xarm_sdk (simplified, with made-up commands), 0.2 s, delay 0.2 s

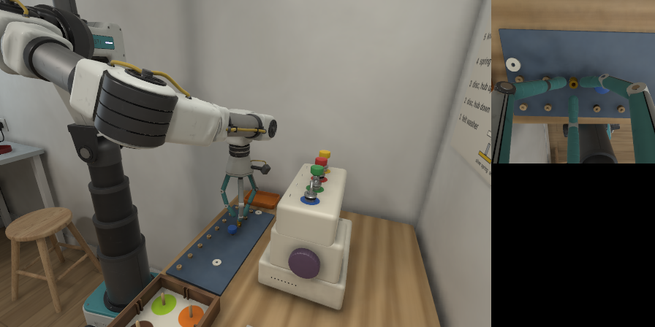R 447 12 51, 0 0 -100, -66 -75 0, 23, tips 0 -18 200, 15 9 199, -16 9 200. Base. Camera 615 -671 500, -20 91 -36, 98 22 1
arm.set_servo_cartesian([446.9, 12.3, 51.2, -179.8, 0.2, -41.5])
arm.set_gripper_position(112)
arm.move_thumb(0.0, -17.9, 199.8)
arm.move_index(15.3, 8.9, 199.4)
arm.move_middle(-15.6, 9.4, 199.6)
base.move(0.0, 0.0, 0.0)

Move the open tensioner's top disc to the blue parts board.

arm.set_servo_cartesian([470.6, -24.1, 130.5, -179.9, 0.2, -41.4])
arm.set_gripper_position(87)
arm.move_thumb(0.0, -15.2, 199.8)
arm.move_index(14.0, 7.7, 199.4)
arm.move_middle(-13.3, 8.1, 199.6)
